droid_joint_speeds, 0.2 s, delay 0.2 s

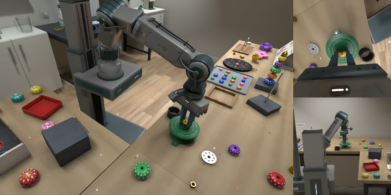R joints 50 47 45 77 -34 69 -66, 612 -245 75, 1 -1 -100, -90 44 -1, 25. Torso joints 452. Camera 675 -732 525, -35 72 -60, 88 47 6

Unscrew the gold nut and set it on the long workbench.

[0.13, 0.15, 0.33, -0.02, -0.28, 0.15, -1.87, 1.00, 0.000]
